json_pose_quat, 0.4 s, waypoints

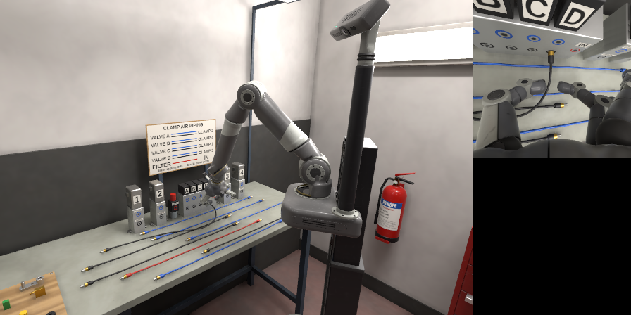R 575 -175 88, 29 -46 -84, -55 -80 25, 18, tips 0 -22 157, 30 124 157, 0 19 160, -30 122 159. Base. Camera 47 1106 720, 29 -92 -27, -95 -30 2
{"arm": {"position": [0.575, -0.175, 0.088], "rotation": [0.193, 0.925, -0.254, 0.208], "gripper": 0.018, "thumb": [0.000, -0.022, 0.157], "index": [0.030, 0.124, 0.157], "middle": [0.000, 0.019, 0.160], "ring": [-0.030, 0.122, 0.159]}, "base": [0.000, 0.000, 0.000]}

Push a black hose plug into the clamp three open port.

{"arm": {"position": [0.617, -0.051, 0.107], "rotation": [0.136, 0.957, -0.074, 0.244], "thumb": [0.000, -0.022, 0.158], "index": [0.030, 0.125, 0.156], "ring": [-0.030, 0.126, 0.156]}}
